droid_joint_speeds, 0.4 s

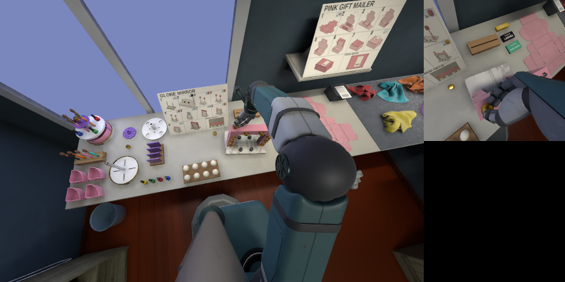R joints -78 42 83 54 62, 139 561 283, -58 -16 -80, 77 22 -60, 14, tips 16 33 124, 23 61 125, 7 64 125. Torso joints 766. Base. Head 80 67. Camera -49 231 913, 7 38 -92, 99 -17 0

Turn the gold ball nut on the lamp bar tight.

[-0.06, -0.20, 0.37, -0.15, 2.18, 1.00, 0.000, 0.000, 0.000, 0.000, 0.000, 0.000, 0.000, 0.000, 0.000, 0.000, 0.000, 0.000, 0.000, 0.00, 0.00]
